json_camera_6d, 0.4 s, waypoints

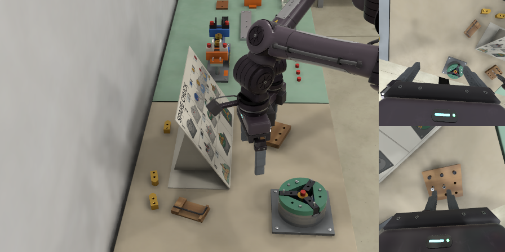R 271 -25 1793, 6 79 61, 58 -52 63, 23. L 142 59 1216, 6 79 61, -16 -59 79, 110. Base. Camera 1161, -5 -79 -61
{"right": {"position": [0.271, -0.025, 1.793], "rotation": [-0.816, -0.313, 0.486, 0.575, -0.522, 0.630], "gripper": 0.023}, "left": {"position": [0.142, 0.059, 1.216], "rotation": [-0.985, 0.144, -0.098, -0.164, -0.592, 0.789], "gripper": 0.110}, "base": [0.000, 0.000, 0.000]}

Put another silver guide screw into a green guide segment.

{"right": {"position": [0.270, -0.021, 1.807], "rotation": [-0.845, -0.287, 0.451, 0.531, -0.538, 0.654], "gripper": 0.023}, "left": {"position": [0.142, 0.060, 1.216], "rotation": [-0.985, 0.144, -0.097, -0.164, -0.592, 0.789], "gripper": 0.110}, "base": [0.000, 0.000, 0.000]}
